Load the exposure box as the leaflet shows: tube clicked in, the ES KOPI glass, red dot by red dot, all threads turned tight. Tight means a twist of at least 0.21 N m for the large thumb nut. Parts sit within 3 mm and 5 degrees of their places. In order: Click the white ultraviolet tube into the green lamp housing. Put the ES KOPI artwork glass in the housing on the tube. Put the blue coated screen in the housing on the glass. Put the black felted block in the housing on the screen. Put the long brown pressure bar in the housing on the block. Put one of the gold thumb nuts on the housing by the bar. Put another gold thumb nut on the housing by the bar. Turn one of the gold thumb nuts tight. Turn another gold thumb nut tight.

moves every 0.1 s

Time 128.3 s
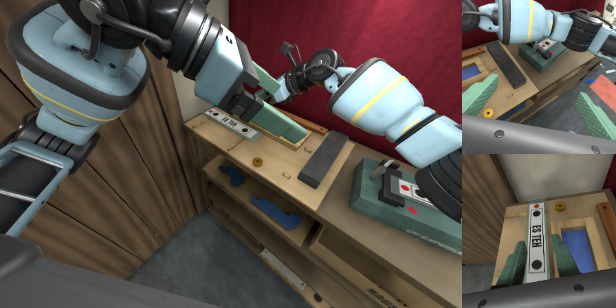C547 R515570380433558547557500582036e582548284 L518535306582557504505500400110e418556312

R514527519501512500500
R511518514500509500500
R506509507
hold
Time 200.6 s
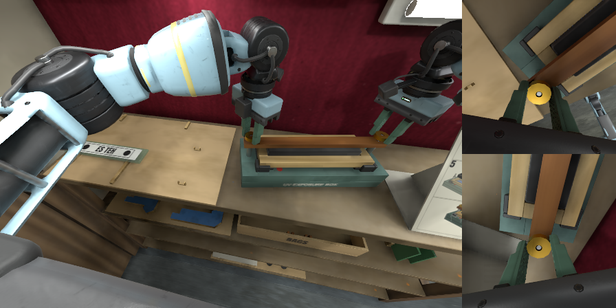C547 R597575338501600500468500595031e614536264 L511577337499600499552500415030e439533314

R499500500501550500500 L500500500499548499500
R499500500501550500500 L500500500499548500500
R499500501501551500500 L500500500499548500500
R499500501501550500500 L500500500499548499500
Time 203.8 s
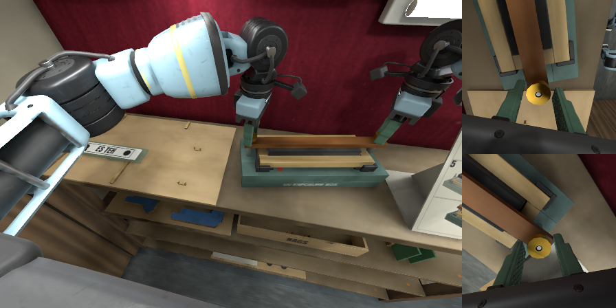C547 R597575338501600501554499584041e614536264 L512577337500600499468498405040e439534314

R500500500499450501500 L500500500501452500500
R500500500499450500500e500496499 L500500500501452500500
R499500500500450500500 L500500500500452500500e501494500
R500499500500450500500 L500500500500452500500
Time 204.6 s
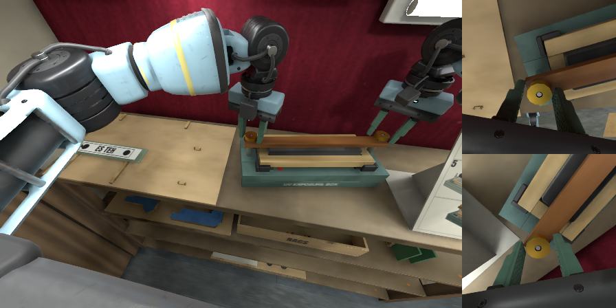C547 R596575338501600500425500566041e614535264 L512577337499600499587500450040e439531313

R500500500500471500500 L500500500500472500500
R500500500500490500500
hold
hold
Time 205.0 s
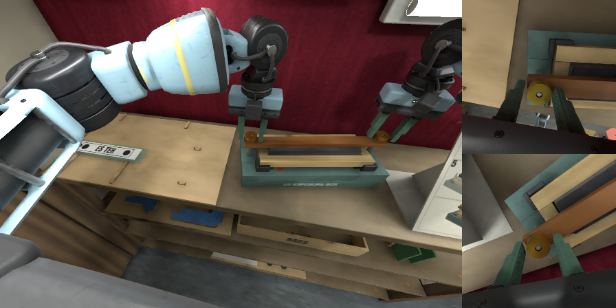C547 R597575338501600501407500536041e614535264 L512577337500600498598500482040e439531313

R500500500500501500479 L500500500501501500480
R500500500500504500500 L500500500500504500500
R500500500500521500500 L500500500500520500500
R499500500500539500500 L500500500500538500500
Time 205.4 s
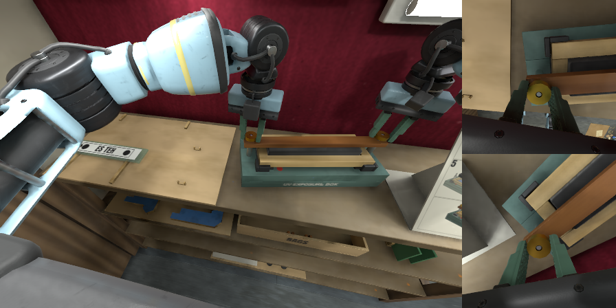C547 R597575338501600500417500555031e614535264 L512577337499600499592500462030e439531313

R499500500501548500500 L500500500500546500500
R499500500501550500500 L500500500500547500500
R499500500500551500500 L500500500499548499500
R499500500501550500500e500497501 L500500500499548499500
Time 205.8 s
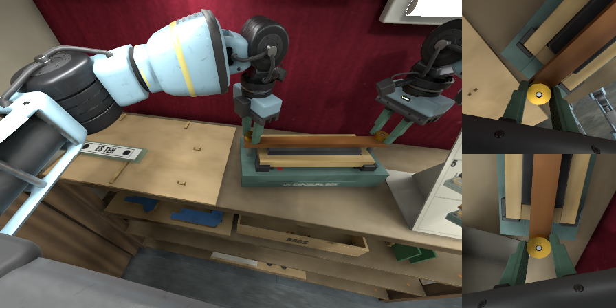C547 R597575338501600500477500597031e614536264 L512577337499600499544500410030e439532314

R499500500501550500500 L500500500499548499500
R499500500501550500500 L500500500499548500500
R499500500501550500500 L500500500499548500500
R499500501501550500500 L500500500499548500500
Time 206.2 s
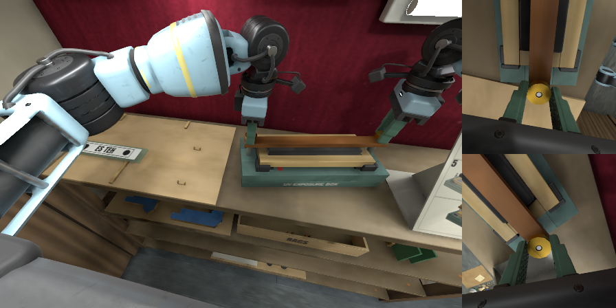C547 R597575338500600500550500587031e614535264 L512577337499600500474499404030e439533314

R499500501501551499500 L500500500499549499500
R499500501501551499500 L500500499499549500500
R499500501501550499500 L500500499499548500500
R500500501502550499500e502497497 L500500499499548500500
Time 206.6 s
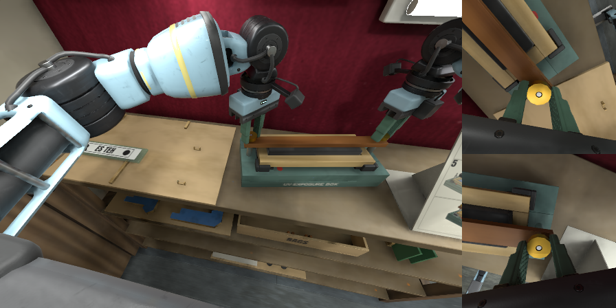C547 R597575338500600500596500528031e614536264 L512577337500600499416499446030e439534314

R500500501502550499500 L500500499499548500500
R500500501501550499500 L500500500499548500500
R500500501500551499500 L500500499499548500500
R500500501501551499500 L500500499499548500500
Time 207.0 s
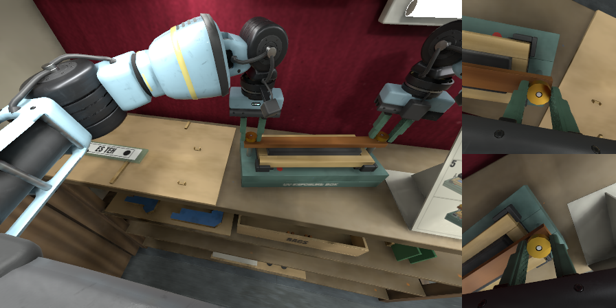C547 R597575338500600500589500454031e614536264 L512577337500600499401500515030e439535314

R500500501501550499500 L500500499499548500500
R500500501500550499500 L500500499499548500500
R500500501500550499500 L500500500499549500500
R500500501500547499510 L500500500499546500510
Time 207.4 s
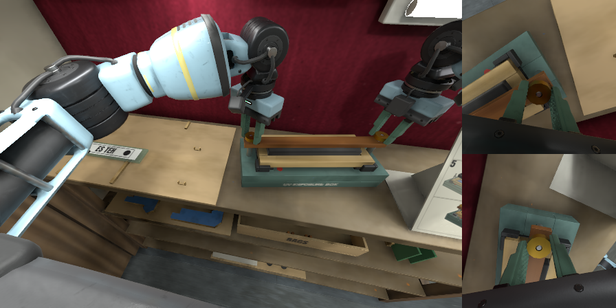C547 R597576338500600500542500409031e614536264 L512577337499600499430500571030e440536314

R500500501500531499500 L500500500499529499500
R500500500500509500500 L499500500500508500500
R500500499500482500500 L499500500500482500500
R500500499500460500500 L500500499500462500500
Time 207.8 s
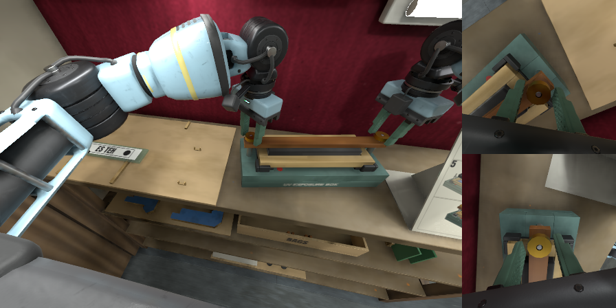C547 R597575338501600501528501404041e614536264 L512577337500600499440501580040e440536314

R500500500499451500500 L500501500500453500500
R500500500499450500500e500496500 L500501500500452501500e499496499
R500500500500450500500 L500500500500452501500
R501499500500449500500 L500499500500452500500
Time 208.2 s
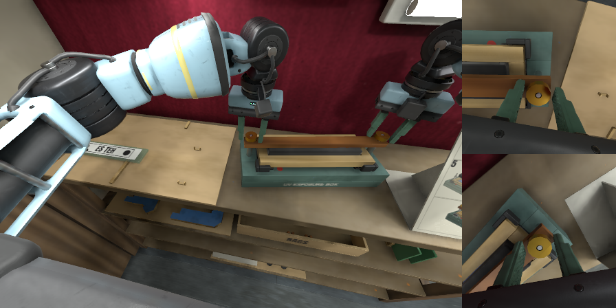C547 R597575338501600501590500457041e615535264 L512577337499600499401499512040e440534314

R500500500499449500500 L500499500501451500500
R499501500499450500500 L500500500501451500500
R500500500500450500500 L500500500500452500500
R501500500500450500500 L500500500500452500500
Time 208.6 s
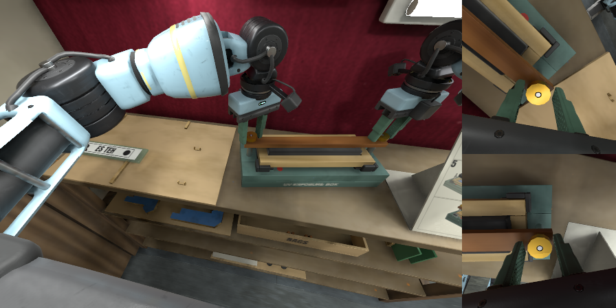C547 R597575338501600501595499531041e614535264 L511577337500600499418499443040e439534314

R500500500499449500500 L500500500500452500500
R500500500499449500500 L500500500500452501500
R500500501500450501500 L500500500500452501500
R500500500500450501500 L500500500501451500500
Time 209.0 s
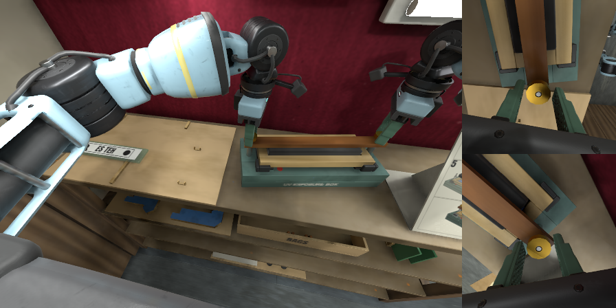C547 R597575338501600501547499588041e614536264 L512577337499600499477499403040e439534314

R500500500499449500500 L500500500501451500500e499496500
R500500500499449500500 L500500500500452500500
R500499500500450500500 L500500500500452500500
R500499500500450500500 L500500500500452501500
